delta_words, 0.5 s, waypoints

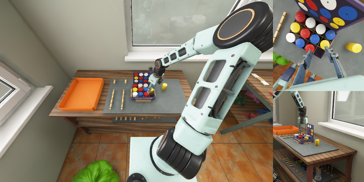R 129 607 504, -9 99 10, 70 -1 71, 55. Base. Head 0 52. Camera 735, 0 78 62, 100 0 0

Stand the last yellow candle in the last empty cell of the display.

R right 152 down 5 away 93 tipaway 0 close 1
